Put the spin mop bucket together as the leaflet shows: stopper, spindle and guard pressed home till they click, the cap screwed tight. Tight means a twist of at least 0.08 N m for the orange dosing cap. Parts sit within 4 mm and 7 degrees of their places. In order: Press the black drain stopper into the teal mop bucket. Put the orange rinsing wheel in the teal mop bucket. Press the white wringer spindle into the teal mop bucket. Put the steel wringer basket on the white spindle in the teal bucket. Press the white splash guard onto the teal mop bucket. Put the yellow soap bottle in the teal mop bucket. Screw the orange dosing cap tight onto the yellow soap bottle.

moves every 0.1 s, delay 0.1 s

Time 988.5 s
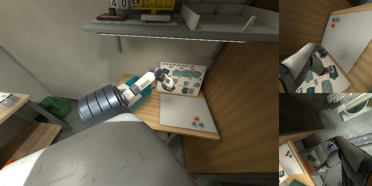C549 R595634187489540591539586467096t515488623i521606624m504606625r487607622l472604602e513619133 L564644384520590539411499546050t515486625i524421625m506421626r490460566l479461560e470619333 E562549

L546514462498493501500
L546515462498493500500
L547516461498493500500e536513475
L546516462499493500500e537511473
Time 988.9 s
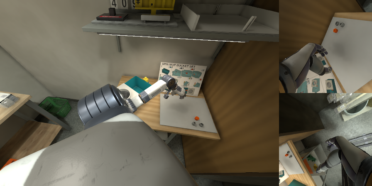C549 R595634187489540591539586467096t515488623i521606624m504606625r487607622l472604602e513619133 L579649371515591538408499538050t515486625i524421625m506421626r490460566l479461560e483624326 E562549

L546516461500493500500e536509472
L546517461500493500500e534505474
L546517461500493499500e530500483
L545517462501493500500e526495495
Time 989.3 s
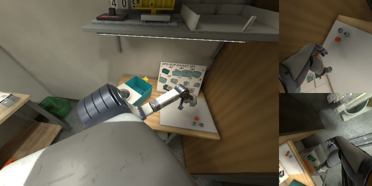C549 R595634187489540591539586467096t515488623i521606624m504606625r487607622l472604602e513619133 L599657354511592538404499528050t515486625i524421625m506421626r490460566l479461560e497628316 E562549

L542515465501493499500e524491504
L539515467500494499500e525489507
L533514473500495499500e523488507
L527513478500496500500e521489506
